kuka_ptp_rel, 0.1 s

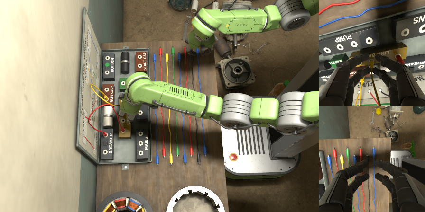R joints -12 -51 87 70 117 138 -44, 375 -182 99, 0 -17 -98, -100 0 0, 13, tips 18 -14 147, 18 14 147, -18 14 146, -18 -15 146. L joints -14 23 28 53 146 107 56, 653 51 78, 26 -7 -96, 25 97 0, 13, tips 18 15 147, 18 -14 147, -18 -9 146, -18 8 146. Torso joints 750. Base. Camera 522 465 1274, 1 -33 -94, -100 3 -2

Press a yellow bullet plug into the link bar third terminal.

R: GRIP(13.2)
L: GRIP(12.9)
